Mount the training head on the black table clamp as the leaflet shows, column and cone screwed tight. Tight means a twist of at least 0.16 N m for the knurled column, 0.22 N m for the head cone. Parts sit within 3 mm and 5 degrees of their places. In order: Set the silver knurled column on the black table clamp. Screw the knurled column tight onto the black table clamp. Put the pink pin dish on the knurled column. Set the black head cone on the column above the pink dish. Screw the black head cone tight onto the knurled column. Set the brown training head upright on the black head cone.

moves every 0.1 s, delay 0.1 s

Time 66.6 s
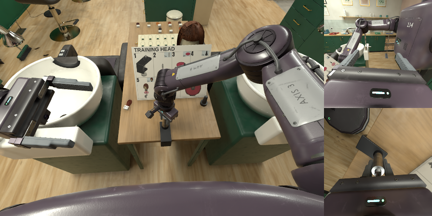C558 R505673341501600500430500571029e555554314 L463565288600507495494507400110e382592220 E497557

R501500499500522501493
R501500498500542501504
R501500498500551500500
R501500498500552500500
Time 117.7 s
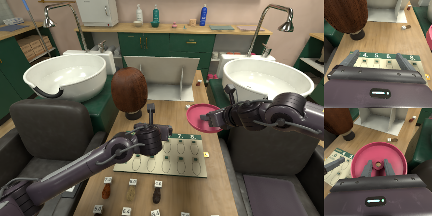C541 R550606359467564570590500543034e624552256 L493619364495556583600507502110e412604289 E508540

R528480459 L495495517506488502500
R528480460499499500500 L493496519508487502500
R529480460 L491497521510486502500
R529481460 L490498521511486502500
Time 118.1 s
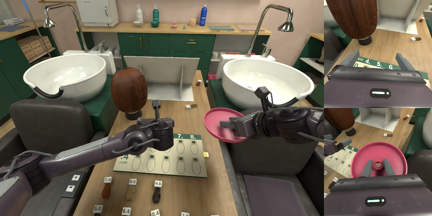C541 R561598344467564569590500543034e631554233 L490617372478547586598509520110e416592301 E508540

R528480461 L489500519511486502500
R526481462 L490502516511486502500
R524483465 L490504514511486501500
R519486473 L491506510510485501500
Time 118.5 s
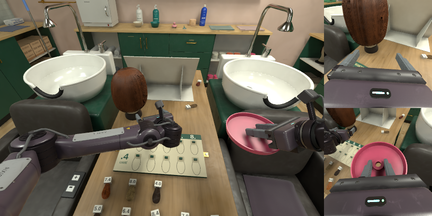C541 R575589326467564569590500543034e630558212 L485618381456529585589505545110e425583308 E508540

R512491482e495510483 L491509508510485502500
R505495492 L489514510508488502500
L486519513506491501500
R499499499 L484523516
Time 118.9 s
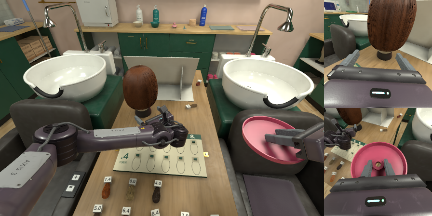C541 R578586321467564569590500543034e629561207 L481623386440518578580501560110e435584310 E508540

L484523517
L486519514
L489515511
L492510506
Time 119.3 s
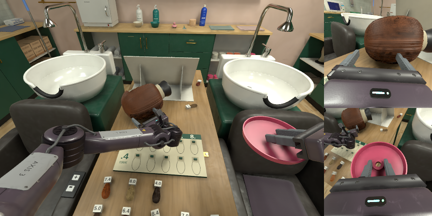C541 R578586321467564569590500543034e629561207 L477631393439517578579499562109e437585311 E508540

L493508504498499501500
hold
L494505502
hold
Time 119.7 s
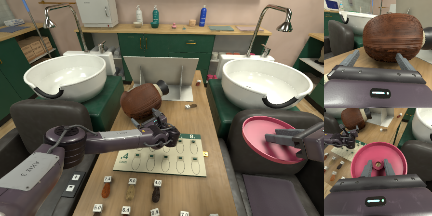C541 R578587322467564569590500543034e629561208 L476632394440516579579497561110e437585311 E508540

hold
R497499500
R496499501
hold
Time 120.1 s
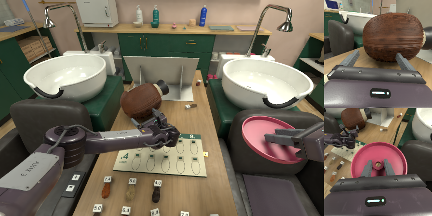C541 R578587322467564569590500543034e629560208 L476632394440516579579498561110e437585311 E508540

hold
L498502496
L502500491
L507496488
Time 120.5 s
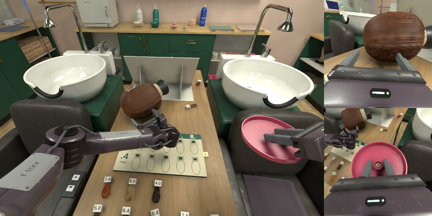C541 R578587321467565569590501543034e629560207 L476633392439517578579499562110e437586310 E508540

L509494487
L511493488499500500500
L513491489499501499500
L518487491497502498500
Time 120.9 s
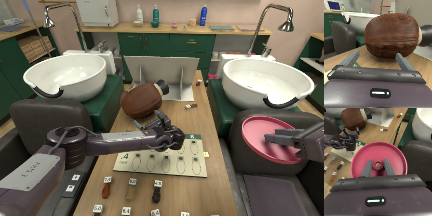C541 R578587321467564569590501543034e629560207 L482630387440518578579500561110e438586310 E508540

L523484492496504498500
L526482493495505498500
L526481493495504498500
L521484494496504498500
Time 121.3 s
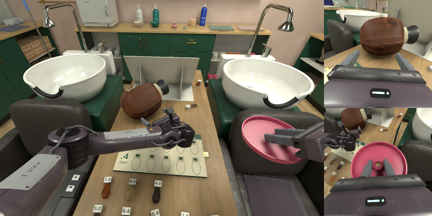C541 R578587321467565569590501543034e629560207 L493623384445526580583502556110e440586310 E508540

L515489495497503499500
L507494497
hold
hold
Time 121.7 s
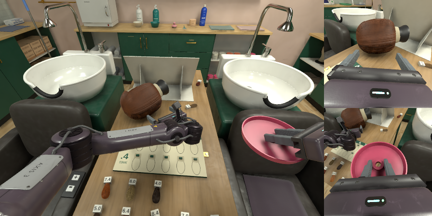C541 R578587321467565569590501543034e629560207 L497620383447529580584503554110e442586310 E508540

hold
hold
hold
L498499500
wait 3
L497500499
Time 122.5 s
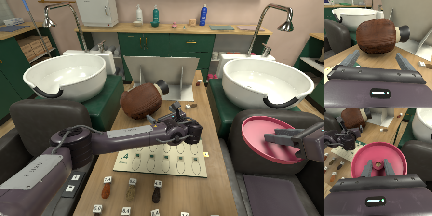C541 R578587321467565569590501543034e629560207 L497620383447528580584503554110e442586310 E508540

L494500499 B499499498
L490499500500499499500 B499497494
L486499501500498499500 B498496491
L483499502500498500500 B497495489
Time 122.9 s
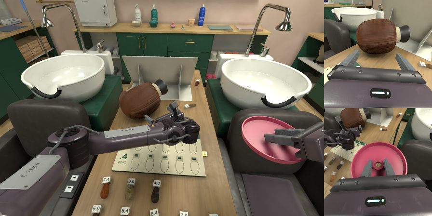C541 R578587321467565569590501543034e629560207 L492620384446529579583502556110e438586309 E508540

L478499502500497500500 B497494487
L474498502500497500500 B497493485
L471499503500496500500 B496492483
L468500503500496500500 B495491481
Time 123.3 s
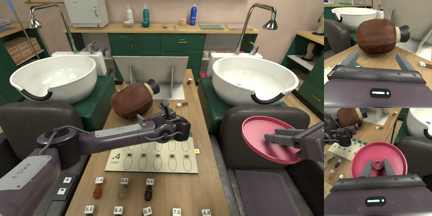C541 R578587321467565569590500543034e629560208 L481620385442529576580503560110e431586308 E508540

L466499502501496500500 B495491480
L465499501501496500500 B495491479
L463499501500495500500 B495490478
L462500501500495500500 B495489477
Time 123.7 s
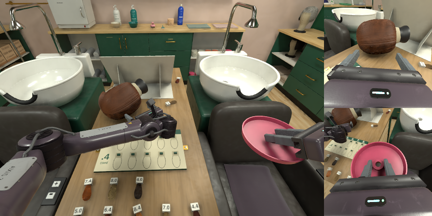C541 R578587321467565569590500543034e629560208 L466620387437529572576502565110e421586306 E508540

L463500500500495500500 B495490477
L464499499500496500500e480496493 B495490478
L464499499500496500500e481495493 B495490479
L465499499500496500500 B495491479
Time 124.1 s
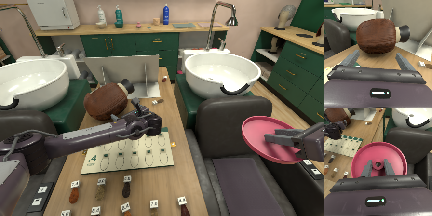C541 R578587321467565569590500543034e629560207 L452620387433528569572502569110e413584303 E508540

L469500498500496500500 B495492480
L471499497500496500500 B495492482
L474500497500497500500 B496492485
L477500498500497500500 B497494487
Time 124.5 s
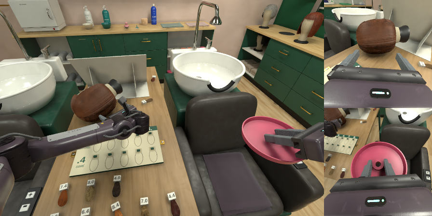C541 R578587321467564569590500543034e629560208 L438620386429528565568503573110e405584299 E508540

L481500498 B498495489
L485500498500498500500 B498496491
L489499498 B499497494
L495499498 B499499497
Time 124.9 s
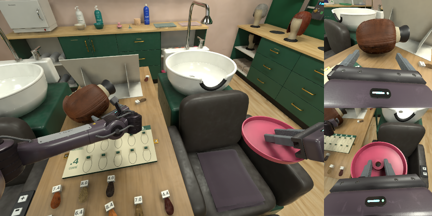C541 R578587321467565569590501543034e629560207 L433620386427528563566503575110e403583297 E508540

L496499499 B500499499
L494500498 B500499498
L492500496500499500500 B501499496
L490499495500498500500 B501498494
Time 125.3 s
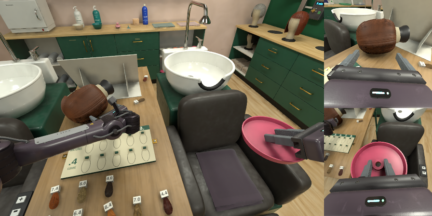C541 R578587321467565569590500543034e630560207 L431620385427528562566503575110e401583296 E508540

L487499494 B502496492
L483500492500498500500 B502495490
L480499491500497500500 B502495488
L478499490500497500500 B503495486
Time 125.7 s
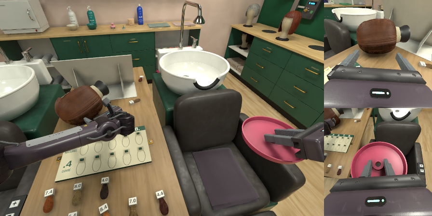C541 R578587321467565569590501543034e629560207 L422620382425529559563503578110e396582292 E508540

L475499488500497500500 B503494485
L472499487500496500500 B504493483
L470499485500496500500 B504492482
L470499484500496500500 B504492480
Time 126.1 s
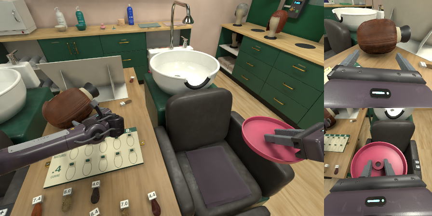C541 R578587321467565569590500543034e630560207 L412620377422529556559503581110e390581286 E508540

L468500483500496500500 B504491479
L466499481501495500500 B504491478
L466500480501495500500 B504491478
L466500480500496500500 B505491478
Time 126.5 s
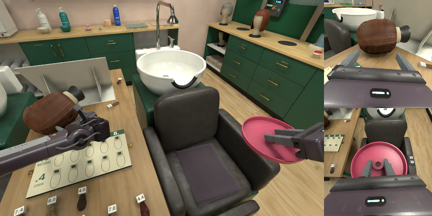C541 R578587321467565569590500543034e630560207 L397620369419528551553502585110e383578277 E508540

L464499479500495500500 B505490477
L465499478500495500500 B505490477
L466500476500495500500 B505490476
L467499476500495500500 B505491477
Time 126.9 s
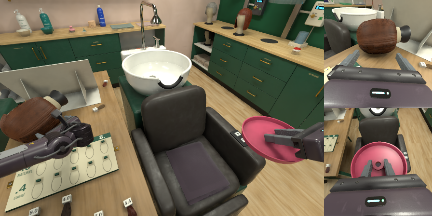C541 R578587321467565569590500543034e629560208 L380620358415529544546502589110e376574265 E508540

L468499476500495500500 B504491477
L469500476500495500500 B504491478
L470500477500496500500 B504491478
L472499478500496500500 B504491480
